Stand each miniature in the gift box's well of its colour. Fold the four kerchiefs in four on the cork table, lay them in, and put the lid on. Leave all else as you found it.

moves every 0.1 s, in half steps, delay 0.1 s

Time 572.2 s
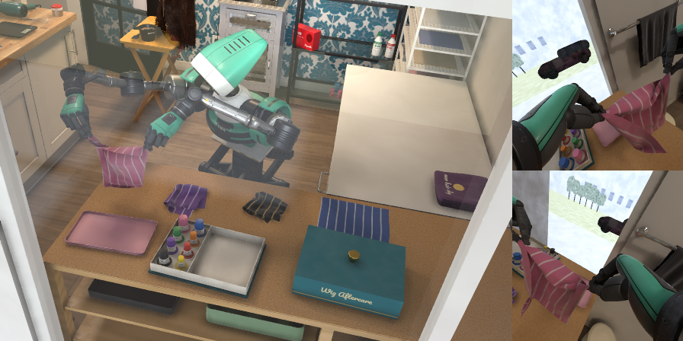C536 R376727605532590472494472404000t518541625i524549625m507545625r490543556l478542551e393731706 L427726592458590492544528586000t516456625i524450626m507455625r490457556l478459551e539723611

hold
hold
hold
hold
hold
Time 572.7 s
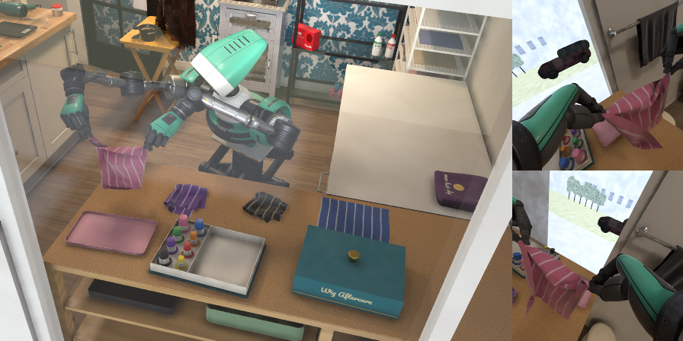C536 R376727605532590472494472404000t518541625i524549625m507545625r490543556l478542551e393731706 L427726592458590492544528586000t516456625i524450626m507455625r490457556l478459551e539723611

R501500502499498502500 L502500501498506501500
R501500504497494505500 L503500503496512499500
R500500506494488508500 L505500505493520498500
R502500508492484508500 L506500507493524498500
R501502510492484508500 L506500507493528496500
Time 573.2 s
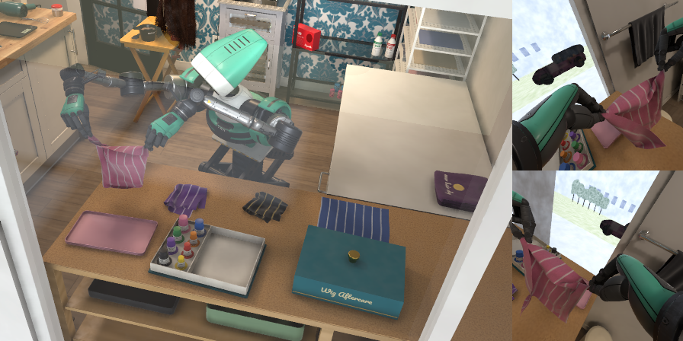C536 R376727605530591471500470405000t517541625i524549625m507545625r490543556l478542551e393732707 L428727593458591493552530580000t516456625i524450626m507455625r490457556l478459551e540724611

R503500510493484510500 L506500507493528496500
R501500510493484510500 L506500507491528496500
R503500510493484510500 L506500507491526498500
R501502510493484510500 L506500507491528498500e512506499
R501500510493484510500 L506502507493528496500
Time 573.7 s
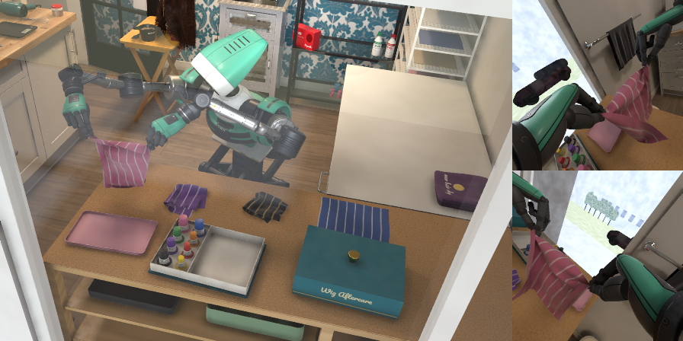C536 R376727607527591469516464408000t517541625i524549625m507545625r490543556l478542551e391734708 L429727594460592496570533563000t516457625i524450626m507455625r490457556l478459551e544728610

R500500508493484510500 L506500507493528496500
R500502508493484510500 L506500507493526498500
R502502508492484508500 L505500505493524498500
R500500508494488508500 L505500505493522498500
R500500508495490505500 L504500505495518497500
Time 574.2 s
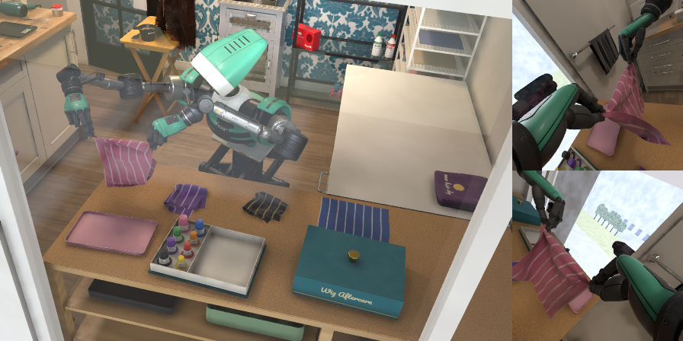C536 R376728609523591466531460414000t517541625i524549625m507545625r490543556l478542551e391735708 L431728596463593499583534544000t516457625i524450626m507455625r490457556l478459551e546730609

R502500506497492505500 L503498503496512499500
hold
hold
L501500502
hold
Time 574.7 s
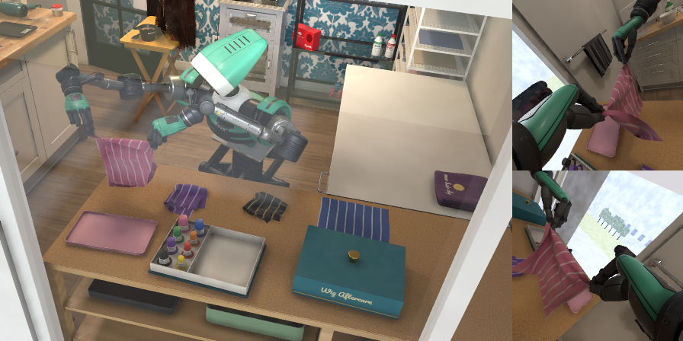C536 R376728610522591465536459416000t517541625i524549625m507545625r490543556l478542551e391735708 L431728596463593499586534537000t516457625i524449626m507455625r490457556l478459551e546731609

hold
hold
hold
hold
hold
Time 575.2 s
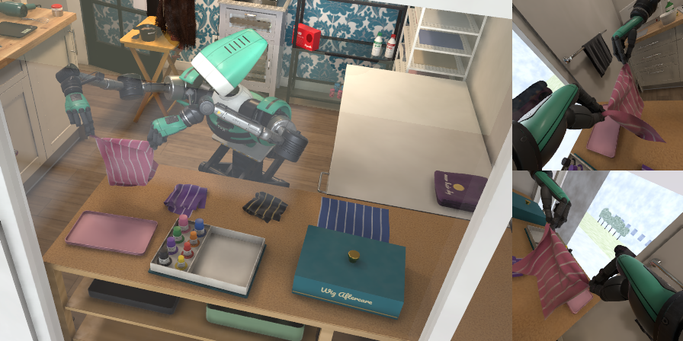C536 R376728610522591465536459416000t517541625i524549625m507545625r490543556l478542551e391735708 L431728596463593499586534537000t516457625i524449626m507455625r490457556l478459551e546731609

hold
hold
hold
hold
hold
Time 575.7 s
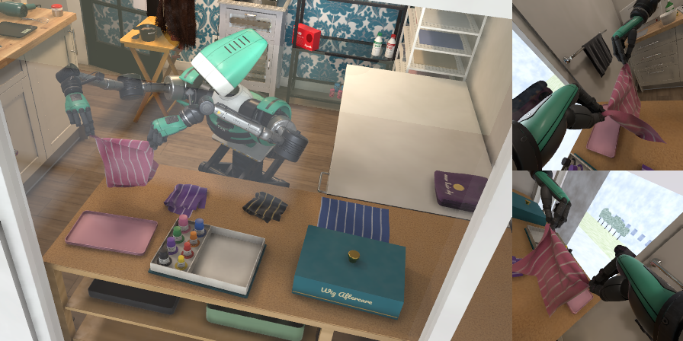C536 R376728610522591465536459416000t517541625i524549625m507545625r490543556l478542551e391735708 L431728596463593499586534537000t516457625i524449626m507455625r490457556l478459551e546731609

hold
hold
hold
hold
hold
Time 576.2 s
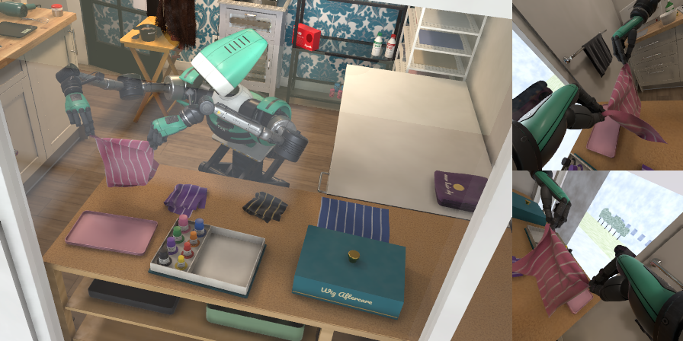C536 R376728610522591465536459416000t517541625i524549625m507545625r490543556l478542551e391735708 L431728596463593499586534537000t516457625i524449626m507455625r490457556l478459551e546731609

hold
hold
hold
hold
hold
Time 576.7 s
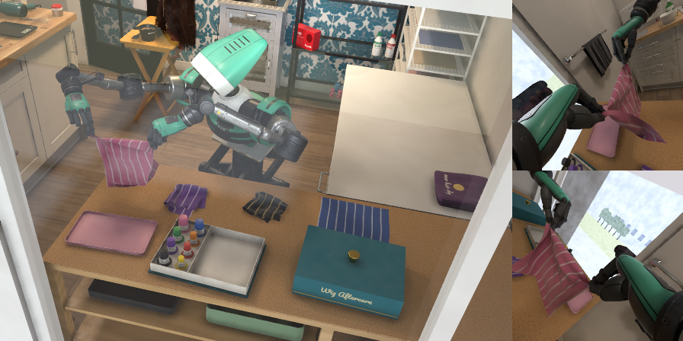C536 R376728610522591465536459416000t517541625i524549625m507545625r490543556l478542551e391735708 L431728596463593499586534537000t516457625i524449626m507455625r490457556l478459551e546731609

hold
hold
hold
hold
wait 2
R502498514500502500500 L504498513500508500500
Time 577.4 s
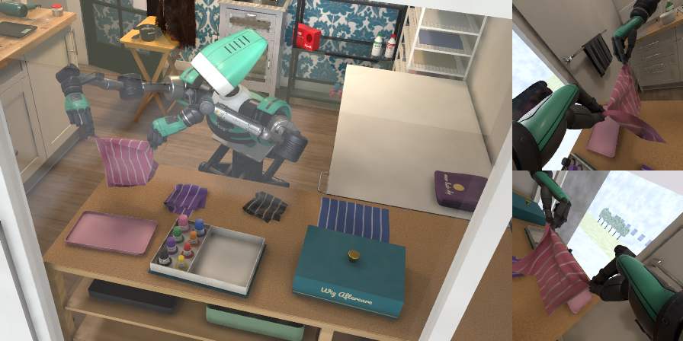C536 R376728610522591465536459416000t517541625i524549625m507545625r490543556l478542551e391735708 L431728596463593499586534537000t516457625i524449626m507455625r490457556l478459551e546731609

R506498529e471516539 L506498528500514500500
R508498545500504500500 L508498543499522498500
R512498557502504499500 L509496556498526499500e509500502
R513498561502504499500 L513496561498530499500
R515498562502504499500 L513496561499530498500
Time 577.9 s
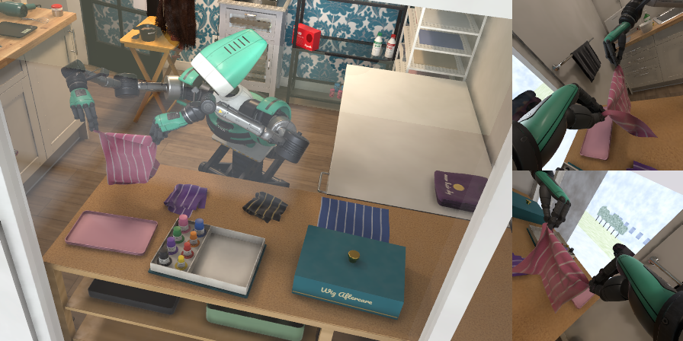C536 R378728619521591465533460415000t518541625i524549625m507545625r490543556l478542551e384739718 L433728606464593504591534522000t516457625i524449626m507455625r490457556l478459551e547732609

R515498562502504501500 L512498559499530498500
R513498561502504501500 L510496559499530498500
R513498561502504499500m498492495 L512498559499530498500
R513498561502506499500e489508563 L513498561499530498500
R513498563502506499500 L512498559500530500500
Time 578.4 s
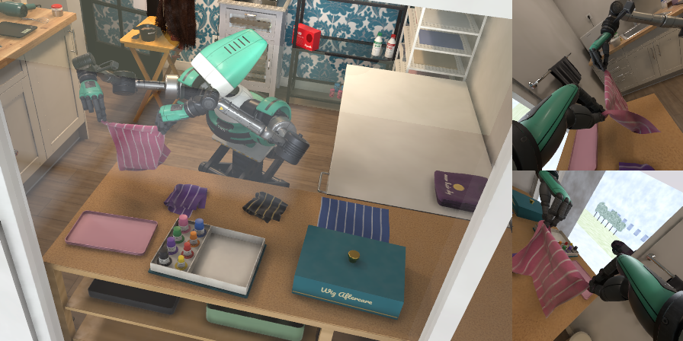C536 R381727634519592465530461413000t517541625i524549625m505544624r490543556l478542551e379744733 L436727621468594512595532498000t516457625i524449626m507455625r490457556l478459551e547733608

R515498560502504499500 L510496559499530498500
R513500554502504499500 L509498554499528498500
R509498547 L507498548499524498500
R506498538502502499500 L508500535500518500500
R505498526 L507500525500512500500e498496501
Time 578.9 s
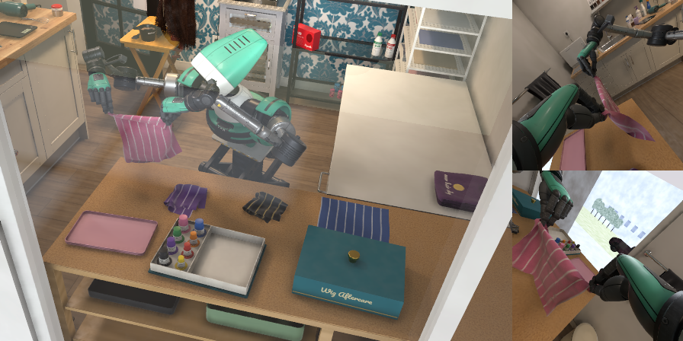C536 R384727648517592465526462411000t518542625i524549625m504543624r490543556l478542551e377746748 L438727634472595518592531476000t516457625i524449626m507455625r490457556l478459551e544734608

R504500513 L504498513500508500500
hold
R500498500
hold
hold
